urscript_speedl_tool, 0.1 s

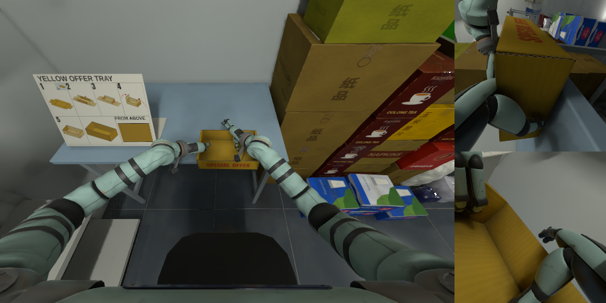R 12 539 461, -27 87 42, -46 -50 73, 81, tips 13 -31 89, 18 110 90, 3 111 91. L -113 551 405, 5 78 62, -98 17 -14, 8, tips 14 -29 104, 18 -46 104, 4 -52 104. Base. Head 0 49. Camera 1371, 0 82 57, 100 0 0

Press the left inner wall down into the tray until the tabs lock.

speedl(in_tool([0.000, 0.000, 0.000, 0.00, 0.00, 0.00]), a=5) # right
rq_move(0) # right
set_thumb([-0.012, 0.001, -0.001]) # right
set_index([0.000, 0.000, 0.000]) # right
set_middle([0.000, 0.000, 0.000]) # right
speedl(in_tool([-0.026, -0.007, -0.029, 0.00, 0.00, 0.00]), a=5) # left
rq_move(255) # left
set_thumb([0.000, 0.070, 0.030]) # left
set_index([0.000, -0.010, 0.010]) # left
set_middle([0.000, 0.000, 0.000]) # left
set_base([0.000, 0.000, 0.00])
set_head([0.00, 0.00])
